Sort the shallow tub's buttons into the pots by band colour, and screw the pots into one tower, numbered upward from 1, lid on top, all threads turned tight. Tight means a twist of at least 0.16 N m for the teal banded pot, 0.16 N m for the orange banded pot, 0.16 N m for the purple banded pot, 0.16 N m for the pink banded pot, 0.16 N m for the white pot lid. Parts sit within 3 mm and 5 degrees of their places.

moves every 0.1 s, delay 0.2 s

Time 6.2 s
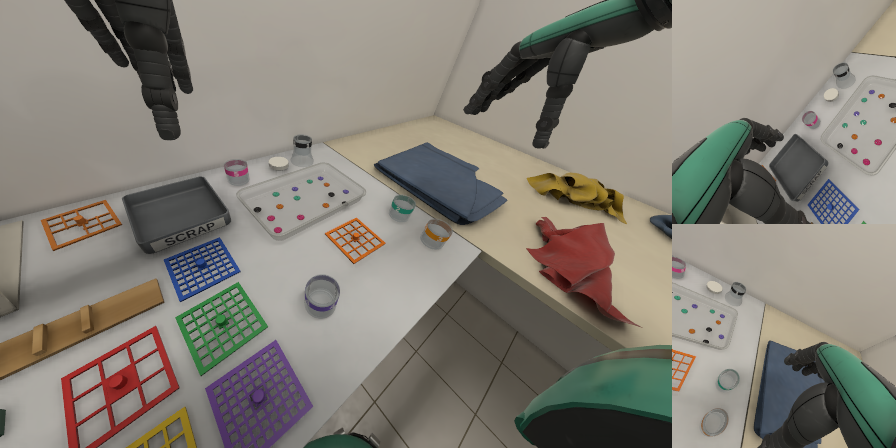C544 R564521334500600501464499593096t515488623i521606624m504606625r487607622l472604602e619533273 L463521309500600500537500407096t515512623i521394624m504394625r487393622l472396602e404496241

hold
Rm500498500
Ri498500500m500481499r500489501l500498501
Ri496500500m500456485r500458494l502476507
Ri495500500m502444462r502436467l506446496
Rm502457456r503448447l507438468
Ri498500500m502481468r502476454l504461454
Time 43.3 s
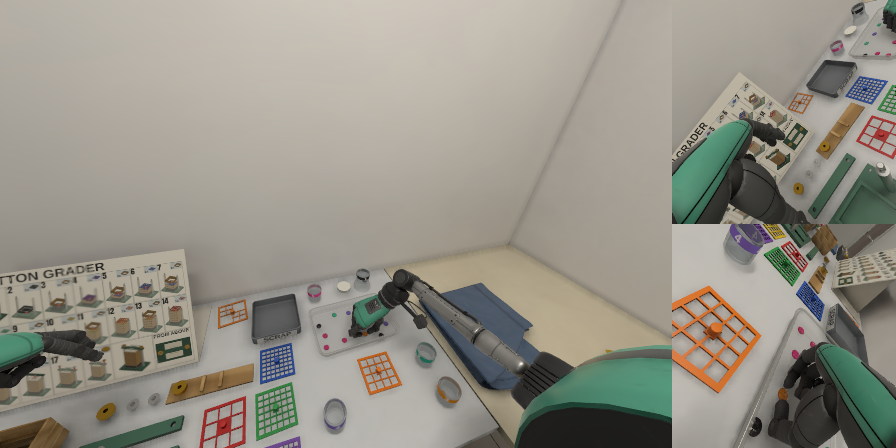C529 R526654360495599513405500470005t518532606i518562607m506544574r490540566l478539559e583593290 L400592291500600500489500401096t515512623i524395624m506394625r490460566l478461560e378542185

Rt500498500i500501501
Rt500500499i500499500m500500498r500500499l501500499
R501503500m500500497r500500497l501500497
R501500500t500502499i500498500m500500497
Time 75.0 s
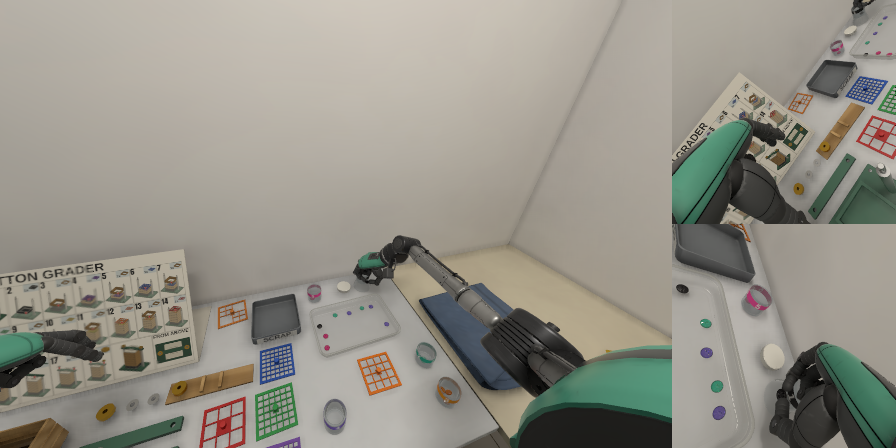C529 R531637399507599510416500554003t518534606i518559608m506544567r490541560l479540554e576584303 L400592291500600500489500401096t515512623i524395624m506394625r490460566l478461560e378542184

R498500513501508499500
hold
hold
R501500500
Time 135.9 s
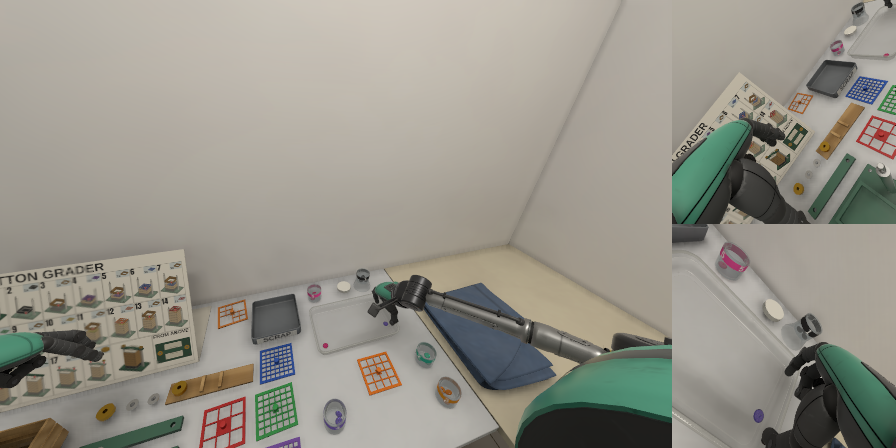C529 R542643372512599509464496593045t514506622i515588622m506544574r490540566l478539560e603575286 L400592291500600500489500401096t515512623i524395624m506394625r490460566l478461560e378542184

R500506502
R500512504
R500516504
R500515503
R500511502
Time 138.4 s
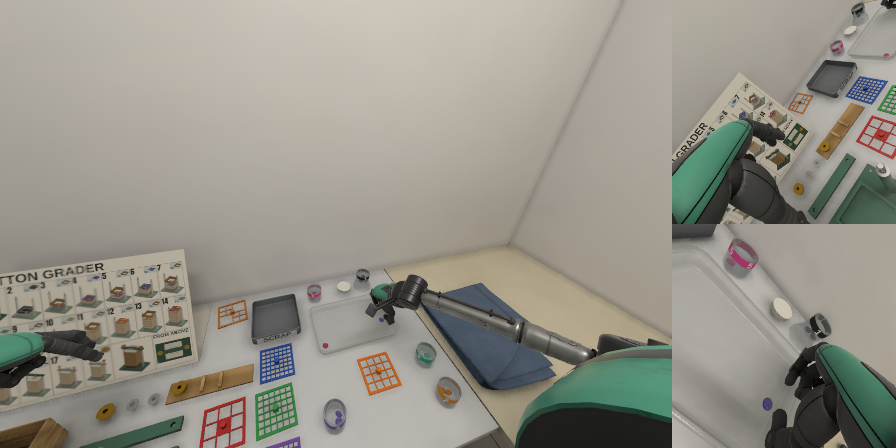C529 R540646372512599506462499592018t517522606i517567608m506543574r490540566l479539560e601577288 L400592291500600500489500401096t515512623i524395624m506394625r490460566l478461560e378542185

Rt500502499i500497499m500500498r500500498l500501498
Rt500499500i500499500m500501500r499500500l500501500
Rt500502499i500498499m500500499r500500499l500500499
R500501499t501501501i500501501m500500501r500500501l500500501
R501507498i500501500
R503514497t500501501l500500501
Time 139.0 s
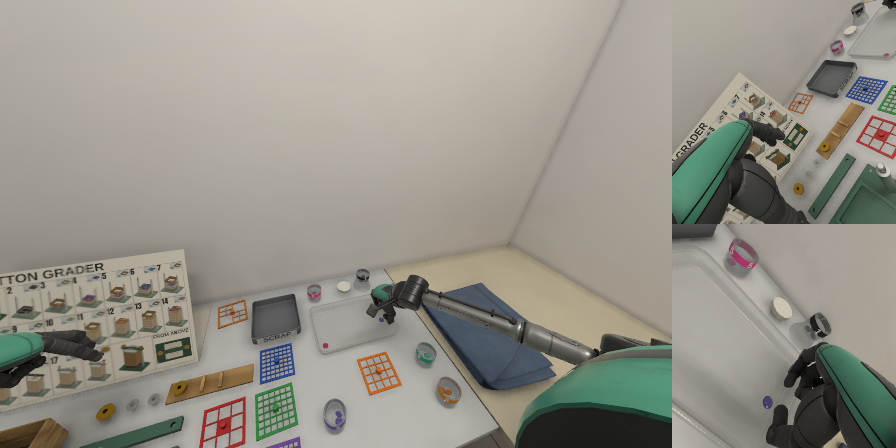C529 R541646372512599506462500592012t517527606i518564607m506544573r490540565l479539559e601577287 L400592291500600500489500401096t515512623i524395624m506394625r490460566l478461560e378542184

R503517498
R501516499
R500512500
R500509500
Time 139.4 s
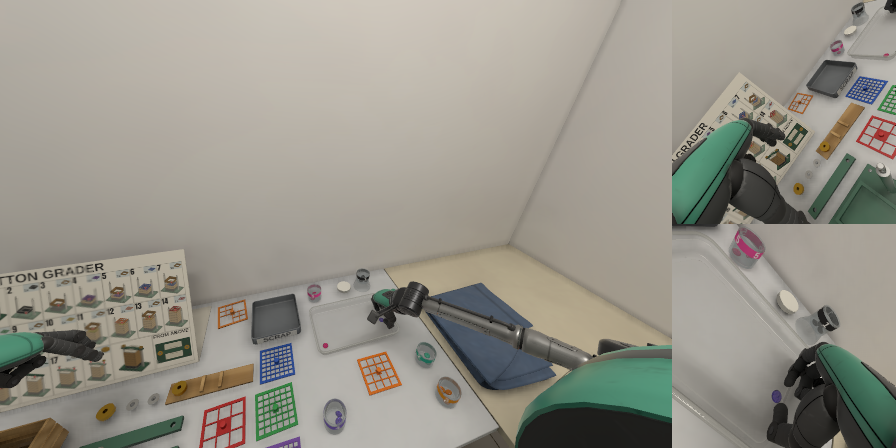C529 R541651371512599506462500592011t517528607i518565608m506543574r490540566l479539560e601578286 L400592291500600500489500401096t515512623i524395624m506394625r490460566l478461560e378542184

R500506500
hold
hold
hold
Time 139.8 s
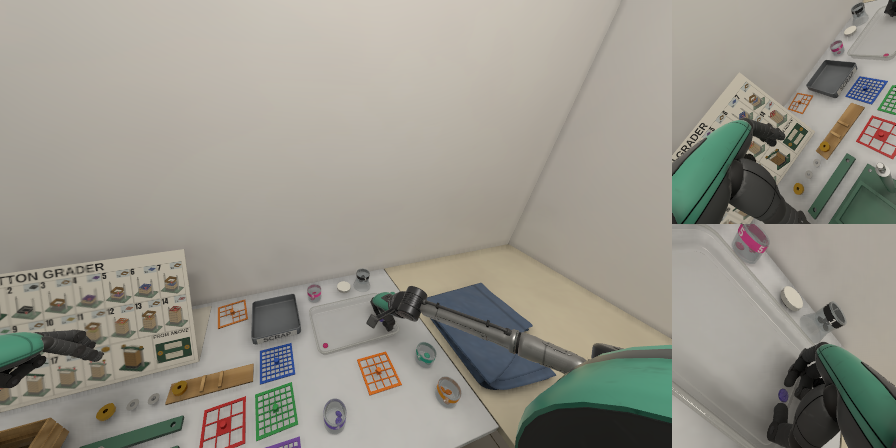C529 R541654372512599506462499592011t517529607i518565607m506543574r490540566l479539560e599580286 L400592291500600500489500401096t515512623i524395624m506394625r490460566l478461560e378542185

Rt500503500i500498501
Rt500505500i500496501
hold
Ri500495501
R501504499i500495501
Rt500501500
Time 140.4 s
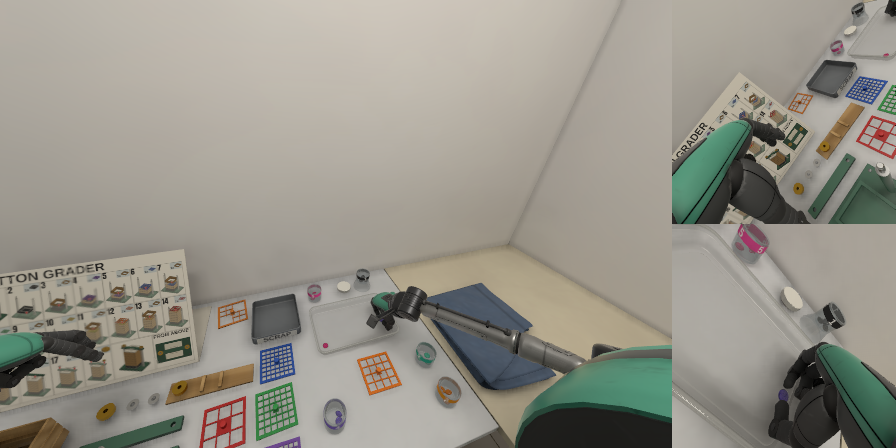C529 R541654372512599506462499592005t517532607i518562607m506543574r490540566l479539560e600580286 L400592291500600500489500401096t515512623i524395624m506394625r490460566l478461560e378542185

Rt500498499i500499500
Rt501501498i500499499m500500498r500500498l500500498
R501504498499500499500m500500497r500500497
R501501498t501503499i501498499m500500497l501500497
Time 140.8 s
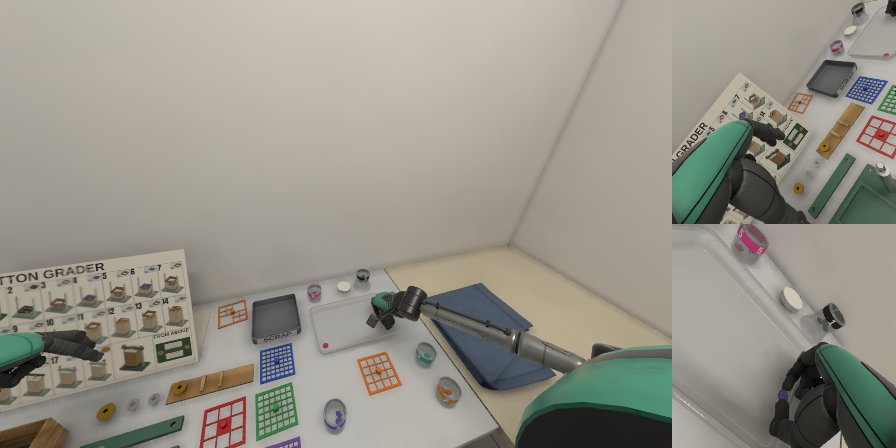C529 R541654372512599506462499592004t517533607i518559608m506543574r490540566l479539560e600580286 L400592291500600500489500401096t515512623i524395624m506394625r490460566l478461560e378542185

R501496499t500502500i500498500m500500497r500500497
R501491500m500500497r500500497l501501498
R500486500i500498500m500500497l500500498
R500483500t500502499i500497499r500501498l500501498
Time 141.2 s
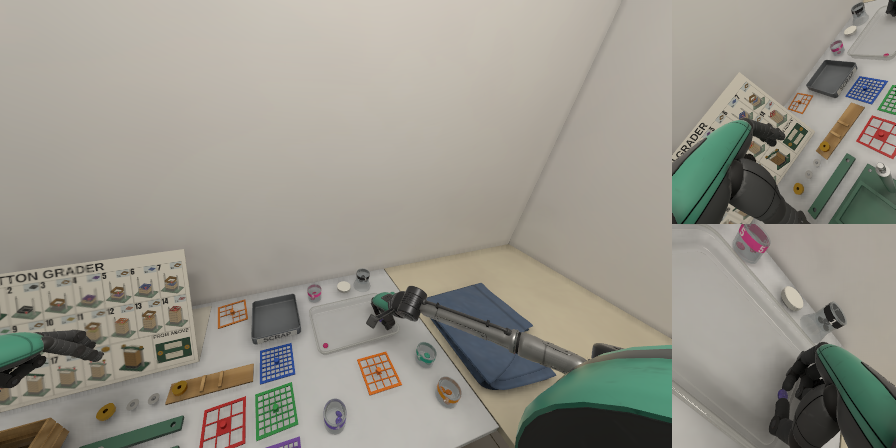C529 R542653371513599506462500592002t518534605i519559607m506543571r490540563l479539557e600580286 L400592291500600500489500401096t515512623i524395624m506394625r490460566l478461560e378542185

R500484500r500501498
R500489500
hold
R500500500m500501499
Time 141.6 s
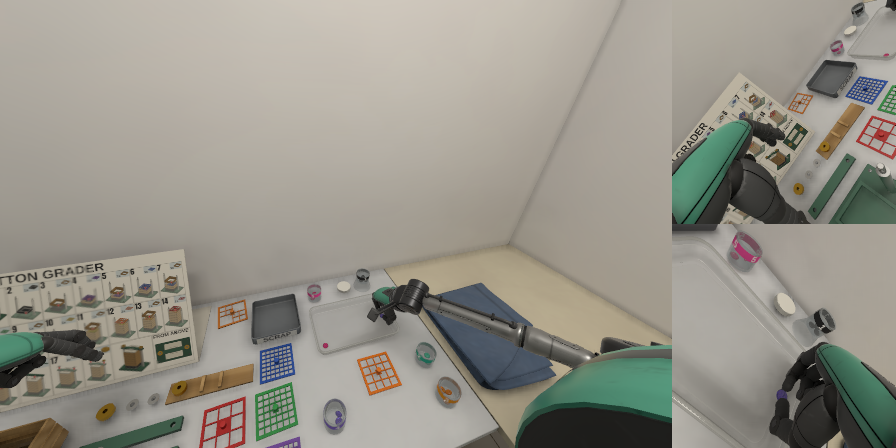C529 R541647371513599506462500592002t518534606i518558608m506543568r490541561l479540555e601577287 L400592291500600500489500401096t515512623i524395624m506394625r490460566l478461560e378542185

hold
R499500499
R497498495
R494496490e504495500
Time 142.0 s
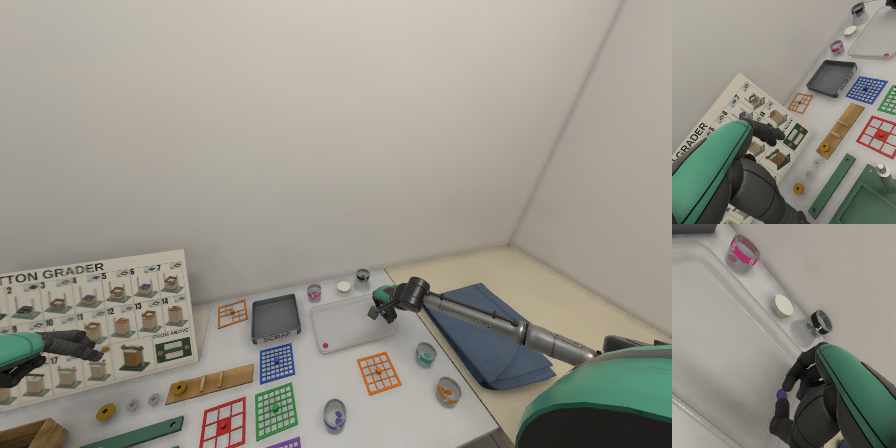C529 R542646371513599506462500592002t518534606i518558608m506544567r490541560l479541554e602577287 L400592291500600500489500401096t515512623i524395624m506394625r490460566l478461560e378542184

R488494479
R481493467
R474494455499500500500
R469494447
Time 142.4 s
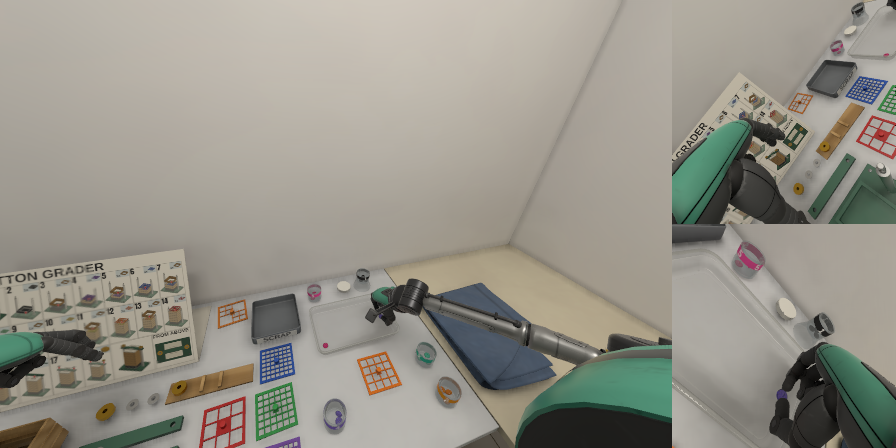C529 R539645367513599506462500592003t518534606i518558608m506544567r490541560l479541554e603575286 L400592290500600500489500401096t515512623i524395624m506394625r490460566l478461560e378542184

R466495442
R465496441
R466496441
R466496442
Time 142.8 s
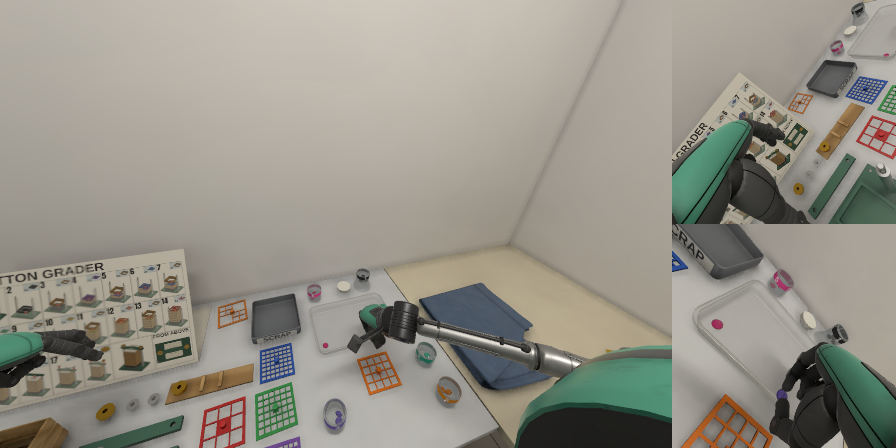C529 R527643347513599506462500592003t518534606i518558608m506544567r490541560l479541554e604578282 L400592291500600500489500401096t515512623i524395624m506394625r490460566l478461560e378542184

R466497443
R468498446e479528488
R473498455e480523490
R479499465
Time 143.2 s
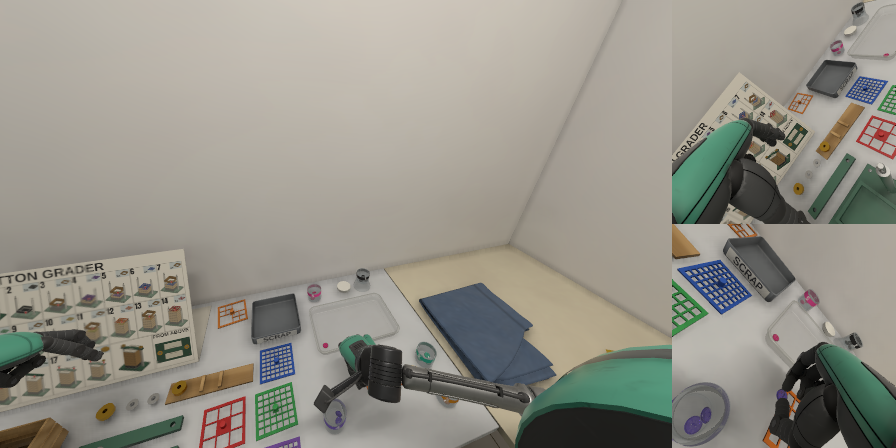C529 R512642323513599505462500592003t518534606i518558608m506544567r490541560l479541554e599588277 L400592291500600500489500401096t515512623i524395624m506394625r490460566l478461560e378542184

R487501479
R494501489
Rt500502500i501496498
R500500499
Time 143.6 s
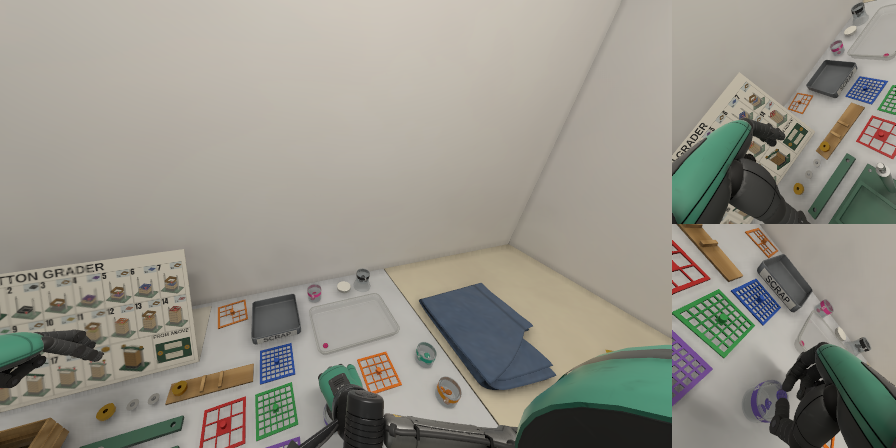C529 R503642308513599505462500592003t518534606i518558608m506544567r490541560l479541554e592596273 L400592291500600500489500401096t515512623i524395624m506394625r490460566l478461560e378542185

hold
R500500500
Rt500502499i500498499
Rt500501500i500499500
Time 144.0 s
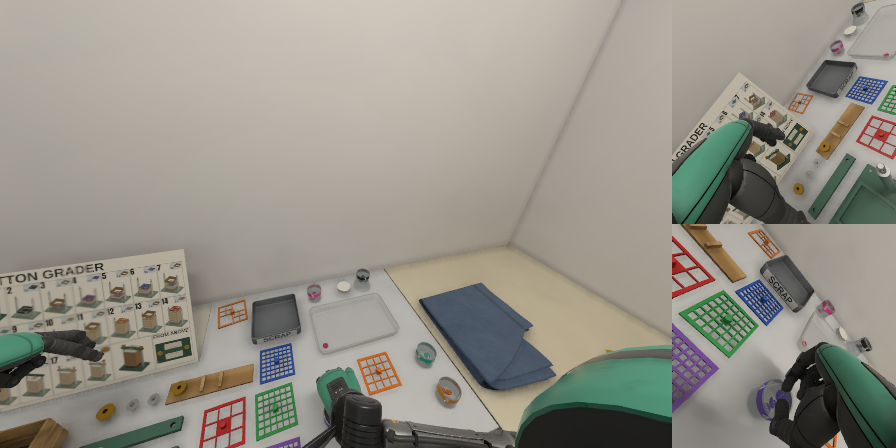C529 R503642307513599505462500592003t518533607i519557607m506544567r490541560l479541554e591596273 L400592291500600500489500401096t515512623i524395624m506394625r490460566l478461560e378542184

Rt500499500i500501500
Ri500502500
Rt500497500i500503500
Rt500494500i499507500m500500503r500500502l500500502
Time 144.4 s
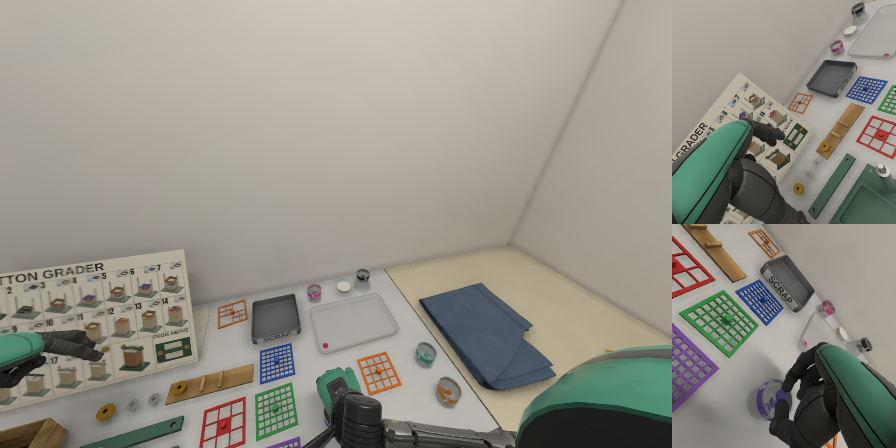C529 R503642307513599505462501592003t518533607i519558608m506544567r490541560l479541554e591596273 L400592291500600500489500401096t515512623i524395624m506394625r490460566l478461560e378542184

Rt500496500m500499505r500499504
Rm500499505r500499505l500500503
Rm500500504r500499503
R500497501500499500500m500500503r500500502
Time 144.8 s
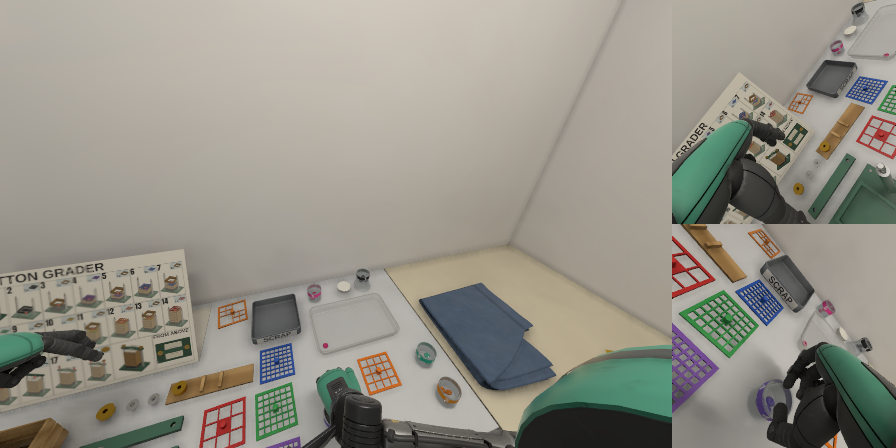C529 R503642307513599505462501592011t518528607i518564607m506544569r490541562l479540556e591596273 L400592291500600500489500401096t515512623i524395624m506394625r490460566l478461560e378542184

R500494502500496500500t499498499i499503500l500499501
R499491507500490500500t499492500i499508500
R498491512500482501500t498488501i498513501r500500501
R498493519500472501500t497485509i498517510l500500501
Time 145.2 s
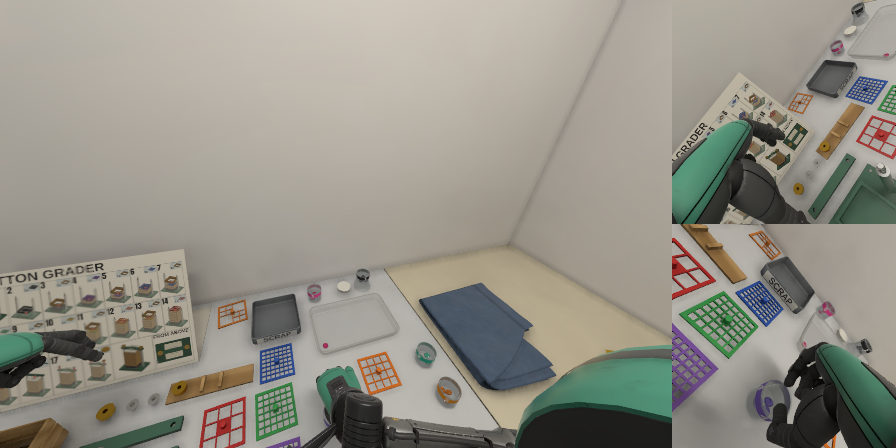C529 R503641308513599505460501591012t517528607i518566608m506544574r490540565l478540558e592596274 L400592291500600500489500401096t515512623i524395624m506394625r490460566l478461560e378542184

R498497522500465500500t498485513i499515514
R498499526500460500500t499489512
R497501527500458501500t498494507i500504505l501499501
R497502528500459501500t500498503
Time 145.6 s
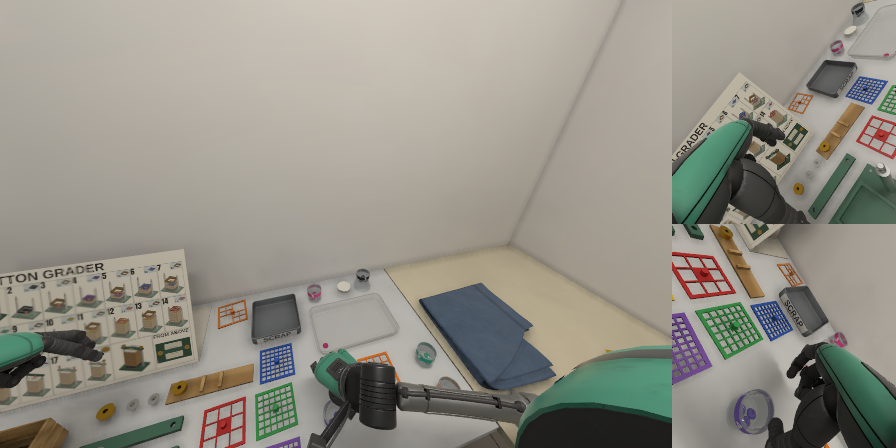C529 R502638314511599509430501572037t515512615i515584617m506543574r490540566l478540559e598586281 L400592291500600500489500401096t515512623i524395624m506394625r490460566l478461560e378542184

R497503528500460501500t500500501
R498503528500460501500e491483525
R498503529500461501500t501500499
R497504529500460501500t500499500
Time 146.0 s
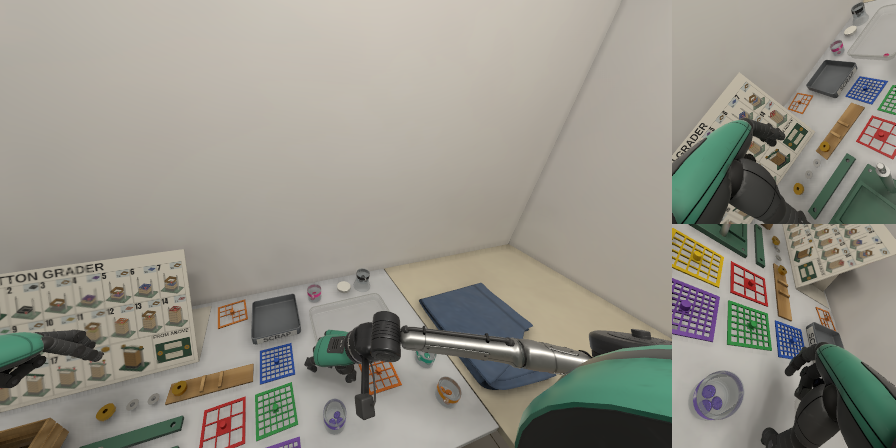C529 R500639325505599513402502522045t514506622i515588622m506543574r490540566l479539560e600575290 L400592291500600500489500401096t515512623i524395624m506394625r490460566l478461560e378542184

R496504529499459501500
R496503529500457501500
R495503529500457501500
R495504529500457500500
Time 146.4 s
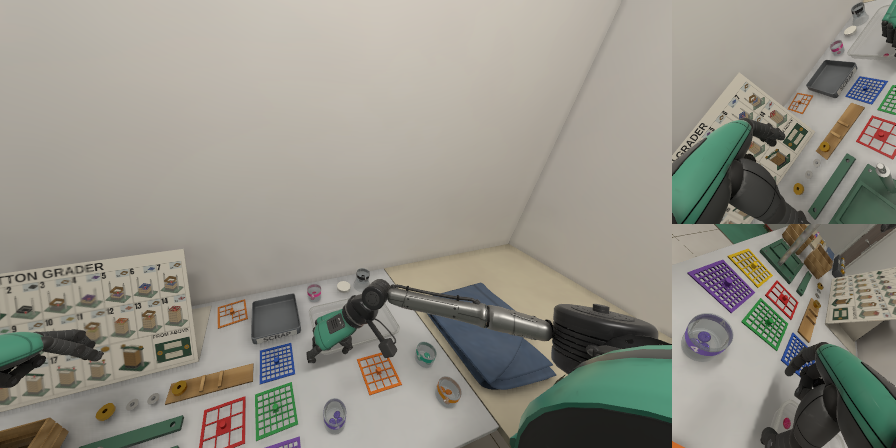C529 R499640337496599513406501467046t514505622i515588622m506543574r490540566l479539560e592575299 L400592291500600500489500401096t515512623i524395624m506394625r490460566l478461560e378542184

R496504530501457500500
R497503529501459499500
R497503526501463499500
R498502521501470499500e442483515
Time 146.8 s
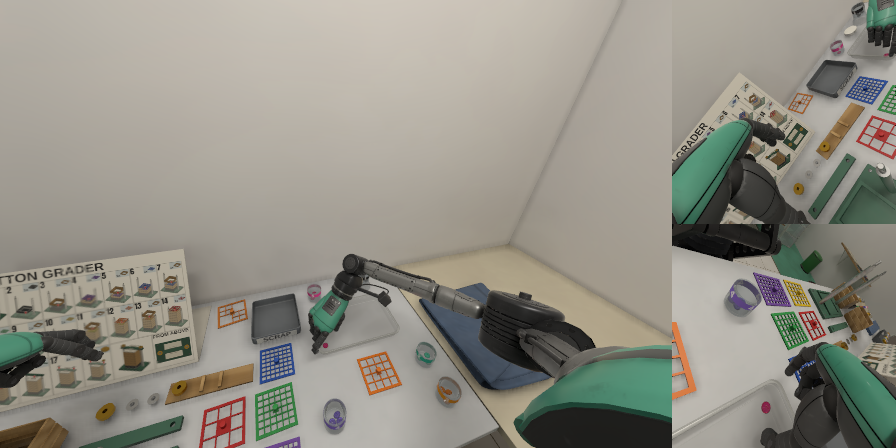C529 R497642349488599508442499419046t514505622i515588622m506543574r490540566l479539560e570578309 L400592291500600500489500401096t515512623i524395624m506394625r490460566l478461560e378542184

R499502516501478499500e454483509
R501501510501488499500e470489504
R501501504501495499500e487496501
Re496499500
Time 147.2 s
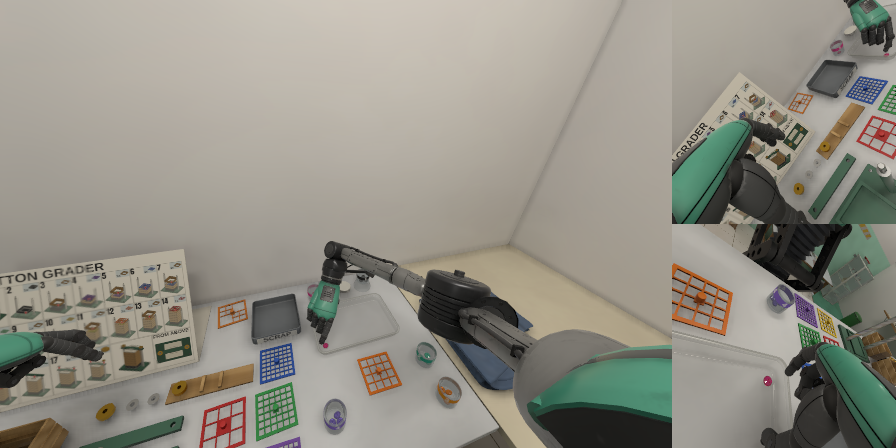C529 R496642357485599502481499402046t514505622i515588622m506543574r490540566l479539560e547572316 L400592291500600500489500401096t515512623i524395624m506394625r490460566l478461560e378542184

hold
hold
hold
R505504497
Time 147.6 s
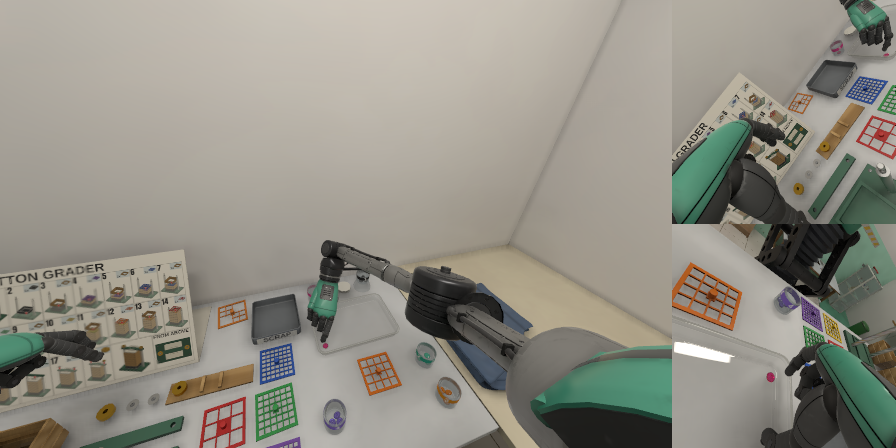C529 R496643358486599502486500401046t514505622i515588622m506543574r490540566l479539560e543571316 L400592291500600500489500401096t515512623i524395624m506394625r490460566l478461560e378542185

R510508494
R514513491
R514514490
R510511493
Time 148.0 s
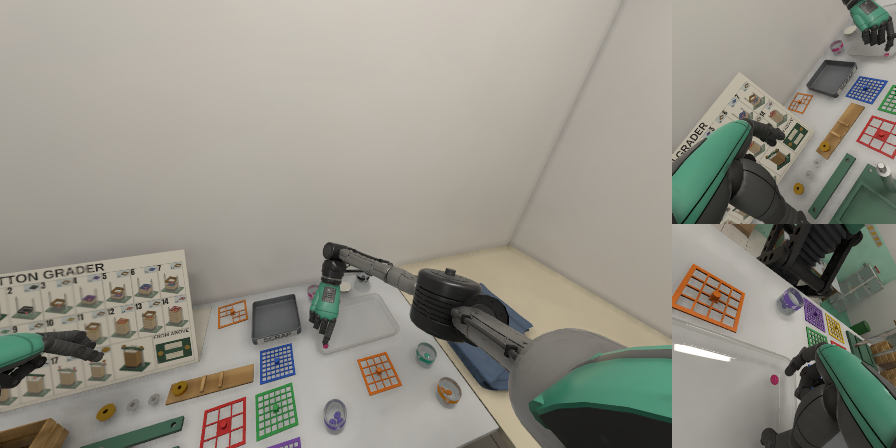C529 R498645357486599502486500401046t514505622i515588622m506543574r490540566l479539560e547572316 L400592291500600500489500401096t515512623i524395624m506394625r490460566l478461560e378542184

R504507497
R500504500
R500504500
R502502502
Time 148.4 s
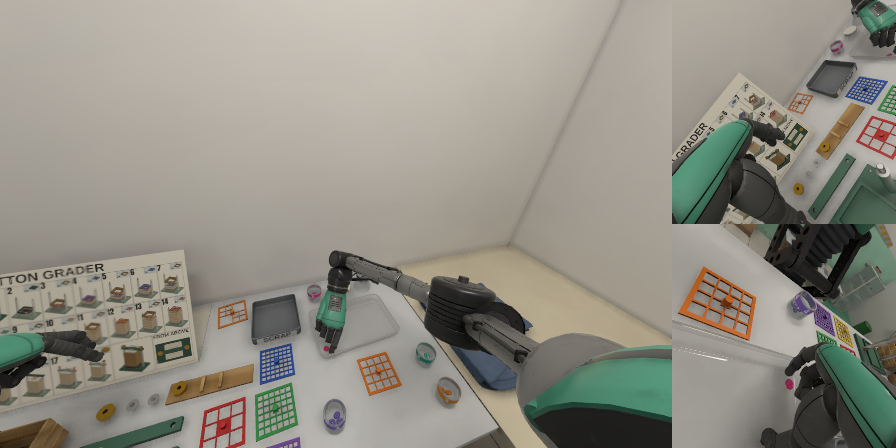C529 R502649354486599503486500401046t514505622i515588622m506543574r490540566l479539560e551575314 L400592291500600500489500401096t515512623i524395624m506394625r490460566l478461560e378542185

R504501504
R507500507
R508499509t501500500
R509500510
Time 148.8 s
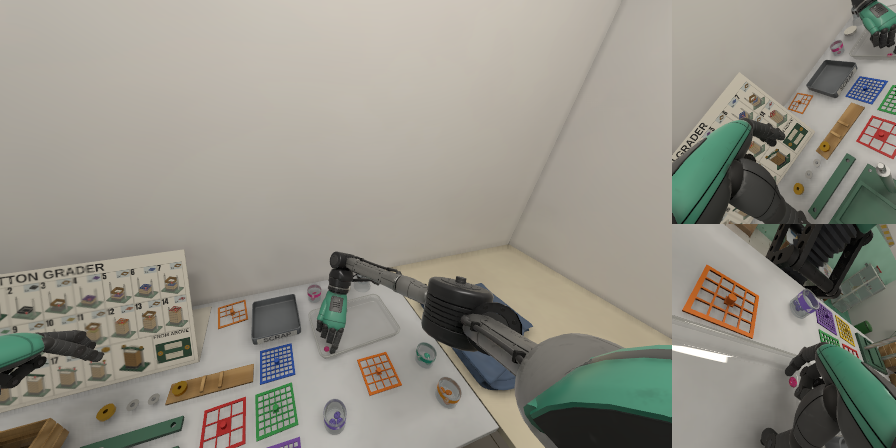C529 R502650355486599502486500401046t514505622i515589622m506543574r490540566l479539560e550575314 L400592291500600500489500401096t515512623i524395624m506394625r490460566l478461560e378542185

R508499510
R507499508
R505497506t500501498i500497496
R503493504t500506492i500491487
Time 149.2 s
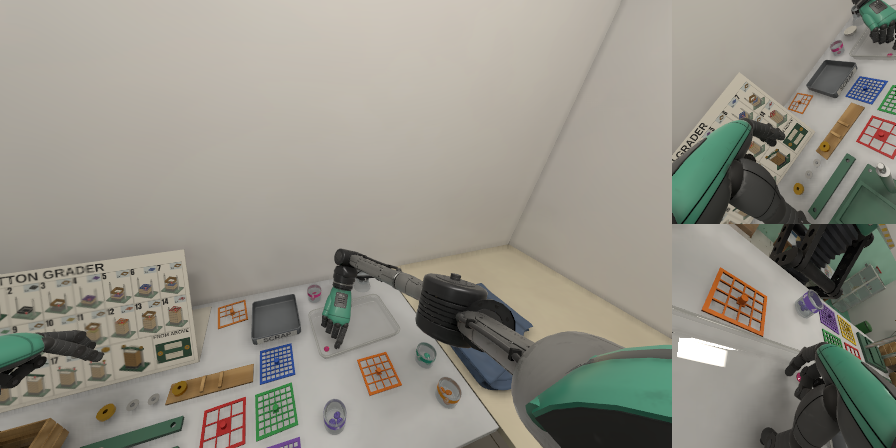C529 R506650359486599502486500401046t515505622i515589622m506543574r490540566l479539560e548574315 L400592291500600500489500401096t515512623i524395624m506394625r490460566l478461560e378542184

R502490502t501512485i501488486
R501492500t501512487i501489490
R500495499t501510492i502490497
R499498499499504500500t501508497i501494499
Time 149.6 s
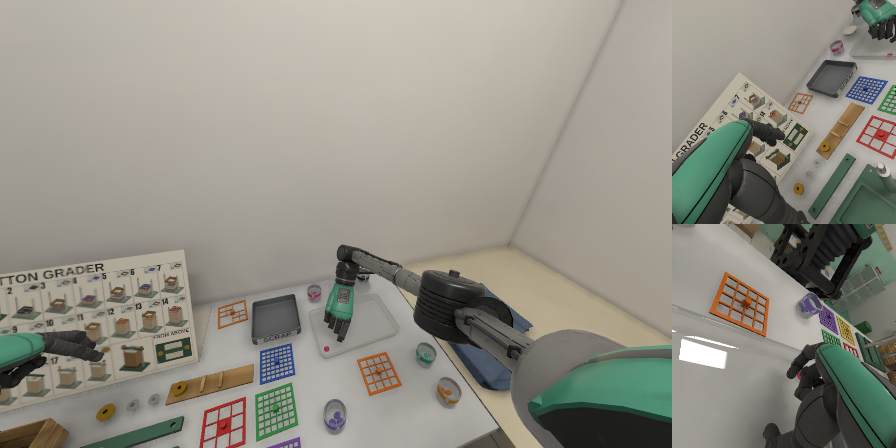C529 R507648361486599502486500401034t515512615i515579611m506543574r490540566l479539560e548573316 L400592291500600500489500401096t515512623i524395624m506394625r490460566l478461560e378542184

R499499499500510500500t501510499i500495500
R499500498500519500500t501506500i500497500
R498500497500527500500t500497500i501498500m500500499r500500499l500500499
R497500496500535500500i500498500m499500500r499500500l500501500e544507491
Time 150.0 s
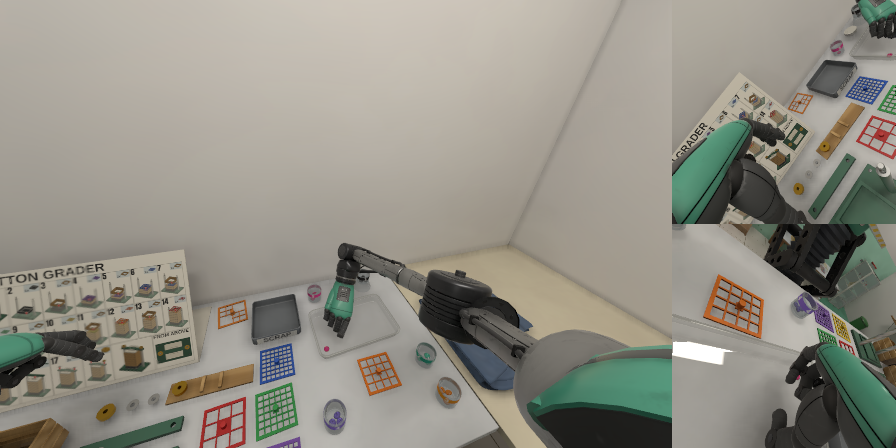C529 R507647360486599503480500402018t517524606i517570608m506543574r490540566l479539560e551573315 L400592291500600500489500401096t515512623i524395624m506394625r490460566l478461560e378542184

R497499495500540501500t500501500i500498500
R497499495500542501500t500503500i500498500m500500501
R496499495500542501500t500504500
R496499495500542501500t500500499i500498499l500499500
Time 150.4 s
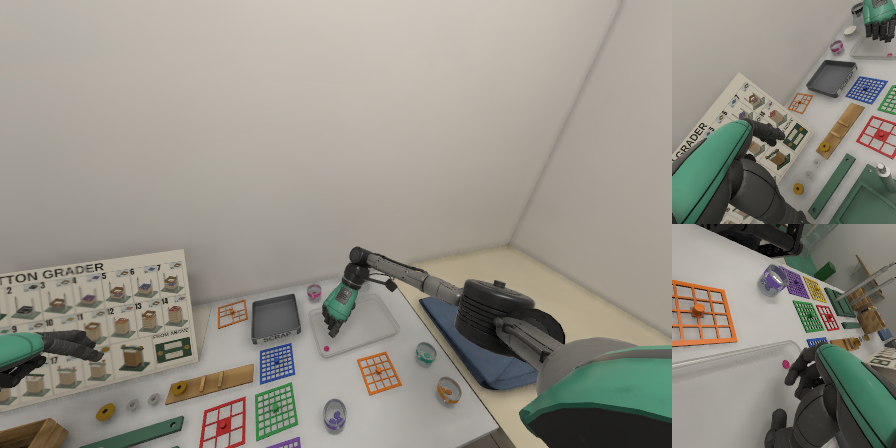C529 R506646359490599509438501421018t517523607i517567608m506543574r490540566l479539560e567576312 L400592291500600500489500401096t515512623i524395624m506394625r490460566l478461560e378542184

R496499496500543501500t500502499i500497499m500500498r500501498l500500498e536495484
R496499497500543501500t501500500i500499500m500501500r501500500l500499500
R496499496500542500500t500502500i500498500m500500499r500500499l501500499
R496499496500540500500i500501501m500500501r500500501l501500501
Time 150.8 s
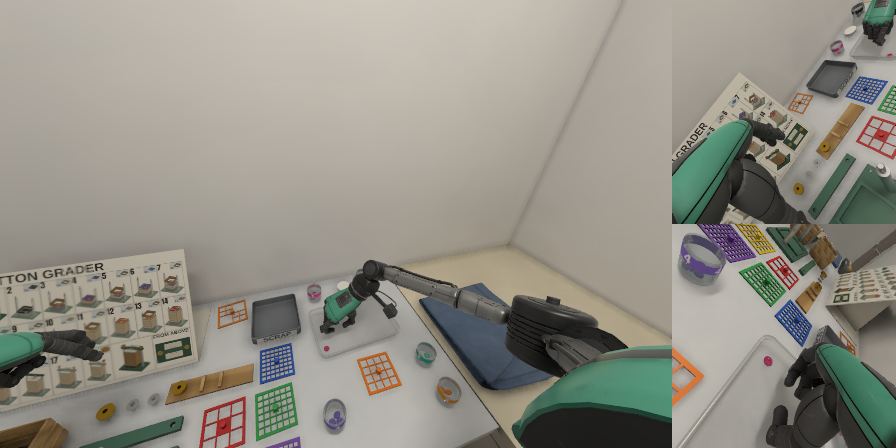C529 R505646358497599513405501470013t517526606i518565607m506543574r490540566l478539559e583576304 L400592291500600500489500401096t515512623i524395624m506394625r490460566l478461560e378542184

R495499496500537501500
R496499497500530501500t500501500
R497499498500522501500
R499499500500513500500
